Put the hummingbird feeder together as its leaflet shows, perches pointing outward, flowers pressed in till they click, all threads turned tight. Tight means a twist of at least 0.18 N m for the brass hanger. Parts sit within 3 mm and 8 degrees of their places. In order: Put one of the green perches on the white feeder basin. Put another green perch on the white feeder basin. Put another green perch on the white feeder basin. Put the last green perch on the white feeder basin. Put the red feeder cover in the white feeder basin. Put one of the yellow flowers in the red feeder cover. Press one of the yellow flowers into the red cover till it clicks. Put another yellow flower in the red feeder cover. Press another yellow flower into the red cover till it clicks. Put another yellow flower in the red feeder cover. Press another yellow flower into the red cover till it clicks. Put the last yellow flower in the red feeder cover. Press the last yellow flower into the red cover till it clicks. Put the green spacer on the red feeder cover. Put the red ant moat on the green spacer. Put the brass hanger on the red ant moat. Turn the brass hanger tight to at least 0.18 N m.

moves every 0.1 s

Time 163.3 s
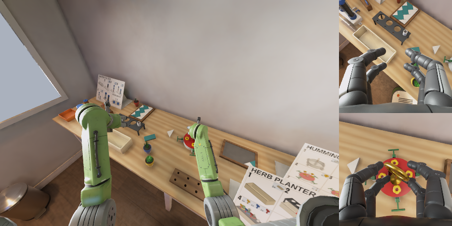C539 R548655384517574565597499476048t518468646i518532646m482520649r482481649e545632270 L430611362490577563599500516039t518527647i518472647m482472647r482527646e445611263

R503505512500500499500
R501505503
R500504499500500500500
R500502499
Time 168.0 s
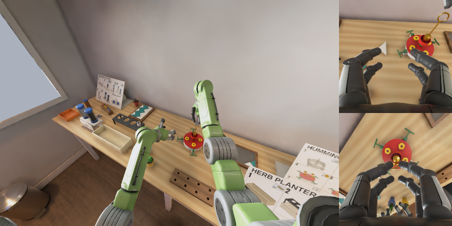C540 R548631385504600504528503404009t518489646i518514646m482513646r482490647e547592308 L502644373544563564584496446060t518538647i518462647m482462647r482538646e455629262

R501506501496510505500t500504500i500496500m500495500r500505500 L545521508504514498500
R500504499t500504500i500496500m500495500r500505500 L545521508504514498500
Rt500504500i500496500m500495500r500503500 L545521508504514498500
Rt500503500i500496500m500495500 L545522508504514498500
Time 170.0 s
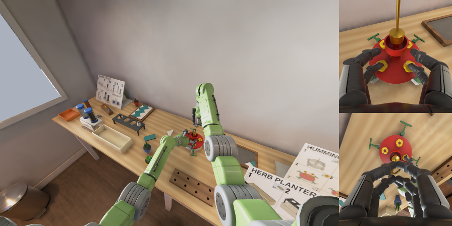C540 R549638385500600500519500402000t518495646i518508646m482506647r482494647e548595310 L541673380568554549558500419060t518538647i518462647m482462646r482538646e466631279

R499512499 L499510499
R500508500t500502499 L499512498
Lr500499501
Rr500505498
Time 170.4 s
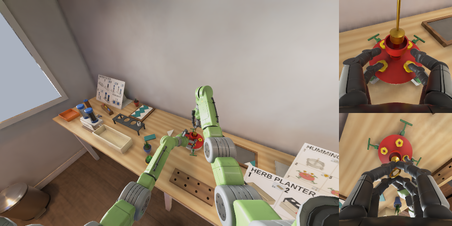C539 R549641386500600500519500402000t518495646i518508646m482506647r482494646e548598311 L541673381569553549558500419060t518538647i518462647m482463646r482539646e467631280

Lm500499501
Rm500496498
Lm500498501
L500512498
R501501501r500504498 Lr500498501
R501501502m500496498
Lm500497501
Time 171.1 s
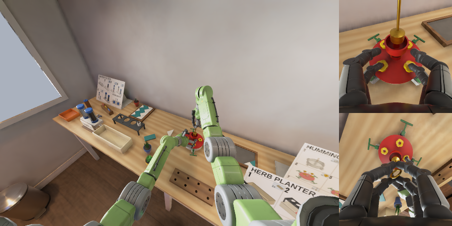C539 R549641386500600500519500402000t518495646i518508646m482507646r482494646e548598312 L541673381569553549558500419060t518538647i518462647m482463646r482539646e467631281

hold
hold
R501500500500524500500 Lr500497502
R501500500500549499500
R501500500500558499500 Lm500496501
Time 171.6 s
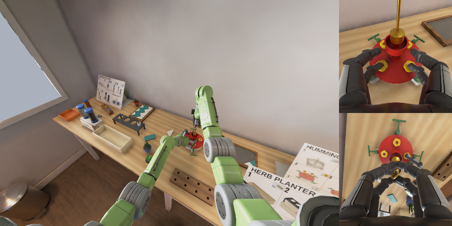C539 R549641386500600500484500401000t518495646i518508646m482507646r482494646e548599312 L541673381569553549558500419060t518538647i518462647m482463647r482538647e467631281

R501501500500559500500
R501501500500559500500
R501500500500559500500i500497498e500498501 Le500507499
R501500500500558500500 Lr500498500
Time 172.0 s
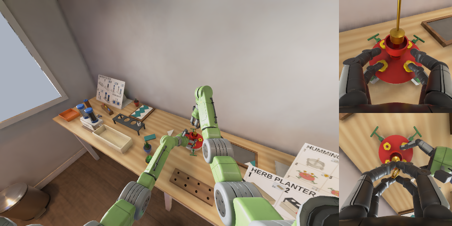C539 R549641386501600500413501450000t518495646i518508646m482507646r482494646e548601313 L541673381569553549558500418060t518538647i518462647m482463647r482538647e467631281

R501500500500559500500m500497498e501499500
R501500501500559500500 Lm500496501
R501500500501559500500r500503498e500501501 Lm500495501
R501500500501560500500e501499499 Le501504500
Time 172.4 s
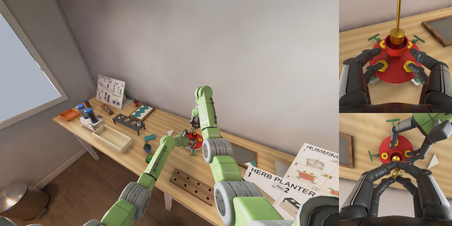C539 R549642386501600500406501535000t518495646i518508646m482507646r482494646e548603313 L541674381569553549558500419060t518538647i518462647m482463647r482538647e467632281

R501500500500559500500e501497500 Lr500497500
R501501500500559500500i500496499
R500500501501559500500e500500500 Lm500495501e501502501
R500500501501559500500
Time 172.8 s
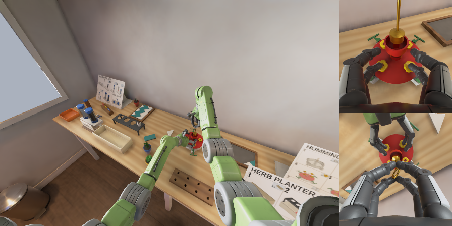C539 R549641386501600500468501595000t518495646i518508646m482507646r482494646e548602313 L541673381569553549558500419060t518538647i518462647m482462647r482538646e467633281

R501500500500559500500e500500501
R501500501500559500500e500500501
R501499501501551500500
R501495500500511500500
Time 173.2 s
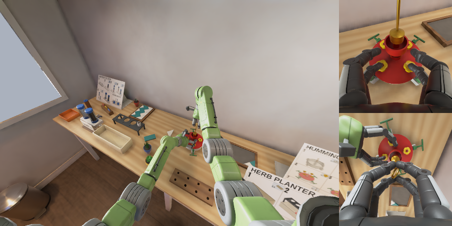C539 R549642386501600500549500587000t518495646i518508646m482507646r482494646e548603313 L541673381569553549558500419060t518538647i518462647m482462647r482538646e467633281

R500490500500468500500e500485499 Le500502501
R500487501500448500500
R500488500500444500500
R500493500499443500500 Lm500495501
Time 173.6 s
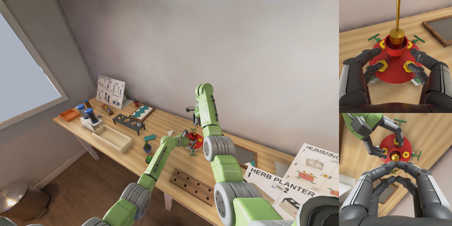C539 R549637386501600500488500599000t518495646i518508646m482507646r482494646e548597313 L541674381569553549558500419060t518538647i518462647m482462647r482538646e467634281

R500498500499444500500 Lr500498501
R500500501499444501500
R500501500499444500500m500496499e500486498 Le500502501
R500500500500444500500r500504499 Lm500495500
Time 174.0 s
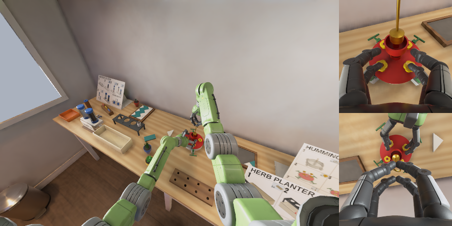C539 R549637386500600499418501557000t518495646i518508646m482507646r482494646e548592312 L541674381569553549558500419060t518538647i518462647m482462647r482538646e467634281

R500500500500444500500
R501500501499444500500e500494500
R500500501499444500500
R500501500500444500500r500504498e500500500
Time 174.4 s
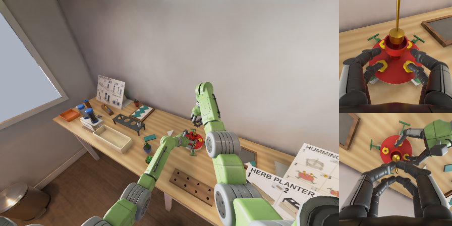C539 R549637386500600499403500476000t518495646i518508646m482507646r482494646e548588311 L541674381569553549558500418060t518538647i518462647m482462646r482538646e467634281

R500500500500444500500e500503500
R500500500500444500500 Lm500495501
R500501501500447500500 Lr500499501
R500511500499467500500
